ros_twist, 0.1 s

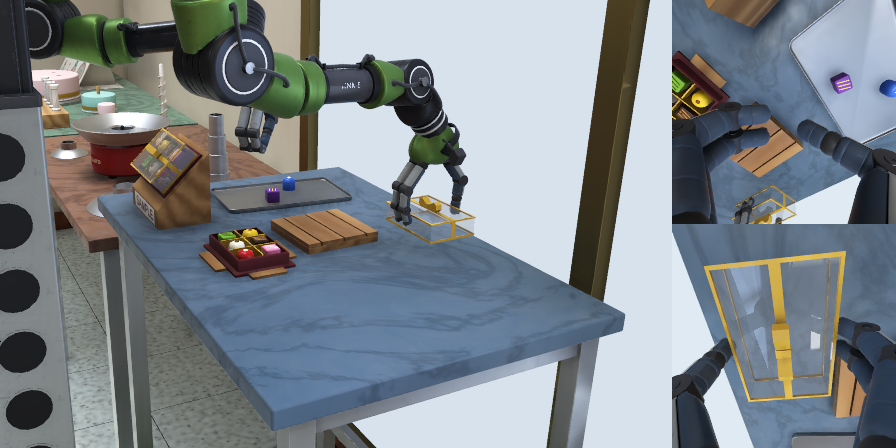R 556 -124 62, 0 0 -100, -100 -2 0, 91, tips 0 -55 145, 12 53 146, -12 53 147. L 343 119 133, 0 0 -100, 71 70 0, 22, tips 0 20 129, 12 -19 130, -12 -19 131. Base. Camera -205 -1165 490, 46 82 -34, 88 -48 2

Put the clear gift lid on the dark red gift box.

right_twist: {linear: {x: -0.248, y: 0.062, z: 0.024}, angular: {x: 0.00, y: -0.01, z: -0.04}}
right_gripper: {position: 0.076}
right_thumb: {thumb_x: 0.000, thumb_y: 0.000, thumb_z: 0.000}
right_index: {index_x: 0.000, index_y: 0.000, index_z: 0.000}
right_middle: {middle_x: 0.000, middle_y: 0.000, middle_z: 0.000}
left_twist: {linear: {x: -0.003, y: 0.000, z: 0.001}, angular: {x: 0.00, y: 0.00, z: 0.00}}
left_gripper: {position: 0.023}
left_thumb: {thumb_x: 0.000, thumb_y: 0.000, thumb_z: 0.000}
left_index: {index_x: 0.000, index_y: 0.000, index_z: 0.000}
left_middle: {middle_x: 0.000, middle_y: 0.000, middle_z: 0.000}
cmd_vel: {linear: {x: 0.000, y: 0.000}, angular: {z: 0.00}}
